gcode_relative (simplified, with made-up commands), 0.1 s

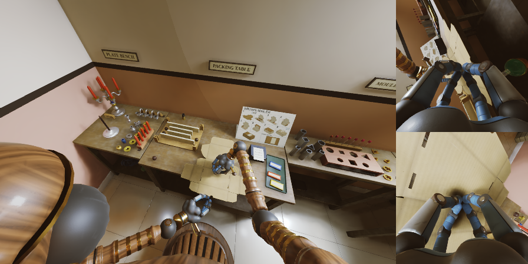R 569 -7 804, -29 41 -87, 32 89 32, 8, tips 0 -13 178, 14 0 179, 0 15 179, -13 0 178. L 343 20 842, 70 -57 -43, -61 -19 -77, 10, tips 0 15 179, 15 0 179, 0 -15 179, -15 0 179. Base. Camera 110 21 1754, 64 16 -75, 24 -97 0

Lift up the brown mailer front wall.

T1 G91 G1 X-0.5 Y0.0 Z-0.6 A0.0 B0.0 C0.0 S10.0
T2 G91 G1 X15.1 Y-5.1 Z-0.7 A-0.3 B1.6 C1.9 S10.5
